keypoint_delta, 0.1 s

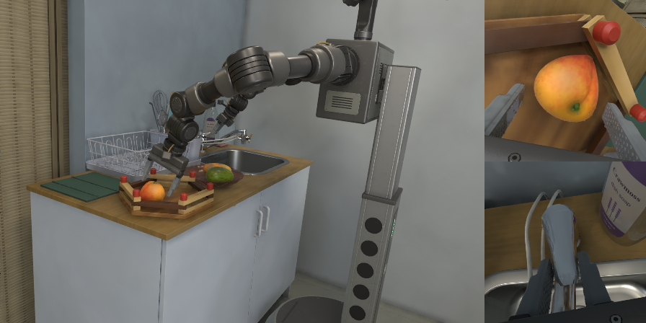R -115 341 2013, -54 81 22, 38 0 92, 28. L -233 383 1168, -35 93 10, -89 -36 26, 89. Base. Camera 1311, 2 24 97, 100 -9 0

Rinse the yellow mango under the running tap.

R500500500511500526489500474 L514465509507504509505500498 B500500500
